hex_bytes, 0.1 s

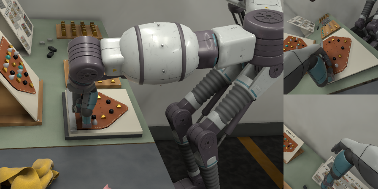R -386 157 1516, 0 100 0, -91 0 -41, 119, tips 21 -14 152, 30 130 154, 6 130 155. L -116 553 979, 1 100 -5, 31 -5 -95, 0, tips 24 -42 133, 28 -70 135, 9 -56 79. Camera 1357, 3 42 91, 100 -8 0

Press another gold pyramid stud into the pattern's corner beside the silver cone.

8028018008008008000008008008008008008008008008008047FA7B5800800800FCB8008008007FF7F3801800800800
